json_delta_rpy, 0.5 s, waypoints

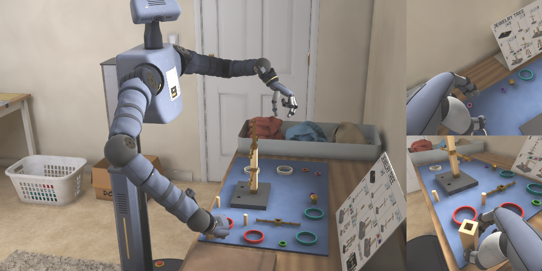R 328 -322 40, -40 47 -79, 77 64 0, 27, tips 15 25 124, 24 68 125, 7 67 125, -10 40 66, -21 39 60. L 530 185 311, -3 -29 -96, -100 10 0, 38, tips 15 -21 125, 24 -73 126, 6 -73 125, -10 -40 66, -22 -39 60. Base. Camera 655 -1616 892, -24 91 -35, 97 24 -4

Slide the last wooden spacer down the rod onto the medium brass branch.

{"right": {"position": {"x": 0.0, "y": -0.1, "z": 0.0}, "grip": 0.10, "thumb": {"thumb_x": 0.1, "thumb_y": 4.0, "thumb_z": -0.6}, "index": {"index_x": 0.1, "index_y": -3.8, "index_z": -0.8}, "middle": {"middle_x": 0.1, "middle_y": -4.4, "middle_z": -0.5}, "ring": {"ring_x": -0.1, "ring_y": 0.4, "ring_z": -0.5}, "little": {"little_x": 0.5, "little_y": 0.0, "little_z": -0.1}}, "left": {"position": {"x": 0.1, "y": -0.1, "z": 0.2}, "thumb": {"thumb_x": 0.1, "thumb_y": 0.5, "thumb_z": 0.0}, "index": {"index_x": 0.0, "index_y": -0.6, "index_z": -0.1}, "middle": {"middle_x": 0.0, "middle_y": -0.1, "middle_z": 0.0}, "ring": {"ring_x": 0.0, "ring_y": 0.0, "ring_z": -0.1}, "little": {"little_x": 0.2, "little_y": 0.0, "little_z": 0.0}}}
